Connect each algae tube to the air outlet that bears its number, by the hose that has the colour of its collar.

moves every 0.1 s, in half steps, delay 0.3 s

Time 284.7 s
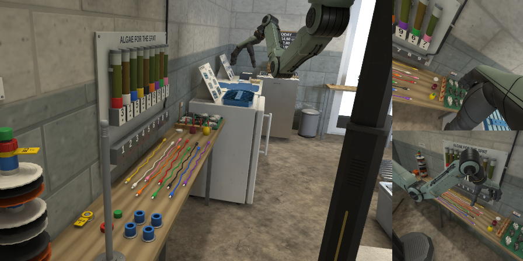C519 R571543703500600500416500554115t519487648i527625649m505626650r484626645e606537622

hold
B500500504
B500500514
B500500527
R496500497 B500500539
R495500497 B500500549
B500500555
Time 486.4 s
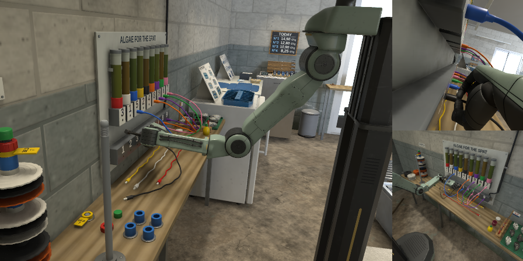C519 R454630595476578558532450581000t520546629i525567630m508553577r487551569e548601532

R531474461500482500500t500495500i500504500
R524482446502482500500t500500499
R510494422502486500500i500499500
R498502403500490500500
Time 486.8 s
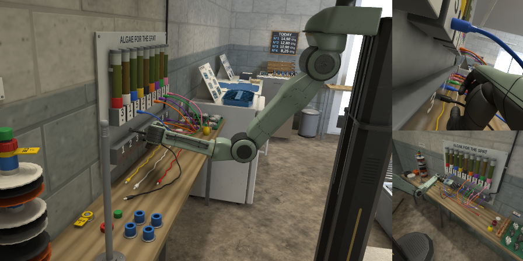C519 R458625591471578556526451583019t522529629i523583630m508553589r487549578e554605531

R491506394500490500500
R492508392498488498500
R495514399492480498500
R497520407486474499500
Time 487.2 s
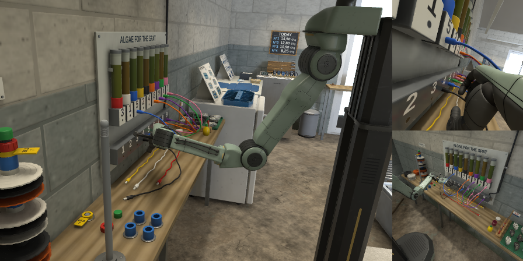C519 R459624573465578553518450585018t522530629i523582630m508553589r487549579e562610525

R499526426484470497500
R499526445482466498500
R501528457480466498500
R502528462478466497500
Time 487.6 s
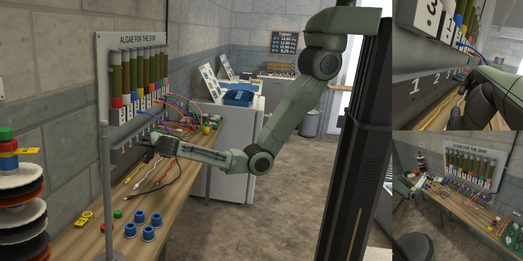C519 R458628551458581541503456590018t522530629i523582630m508553589r487549579e566612518

R502528462478466496500
R500528461480468496500
R499528465480468498500
R501526467480468498500
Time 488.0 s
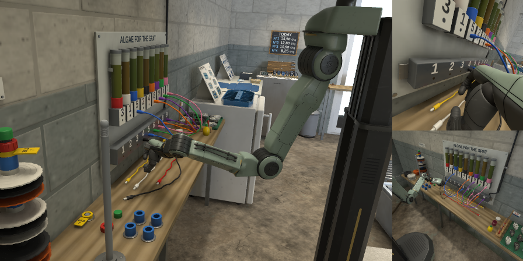C519 R458635538453587514475472593018t522530629i523582630m508553589r487549579e577617521

R499522473480468496500
R499520475480466496500
R496524479480468498500
R493530482480470498500
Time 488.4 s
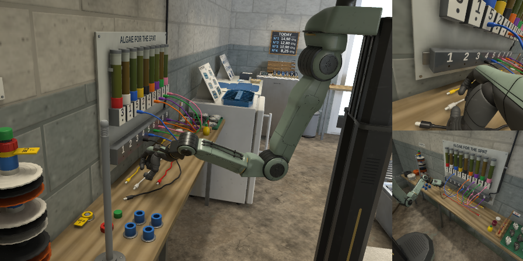C519 R457640531454589493456484588018t522530629i523582630m508553589r487549579e582619523

R486538489484476499500
R478542497490484500500
R484532501
R493512503498498500500
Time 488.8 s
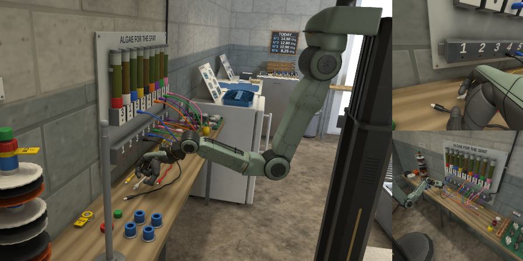C519 R456647525461587469434498575018t522530629i523582630m508553589r487549579e585620527

hold
hold
hold
R500502500
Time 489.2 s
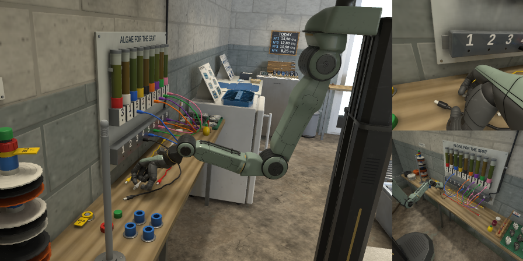C519 R454651524463586465432500573018t522530629i523582630m508553589r487549579e583619527

hold
R500504500
hold
hold
hold
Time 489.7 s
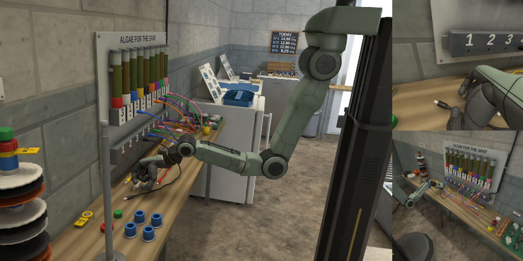C519 R454651525463586465432500573018t522530629i523582630m508553589r487549579e584619527

R487516483500506500500t500502500i500497500
R474532468500512500500t500504500i501495500
R470538467500514500500t500504500
R475534474500512500500t500503500i501495500
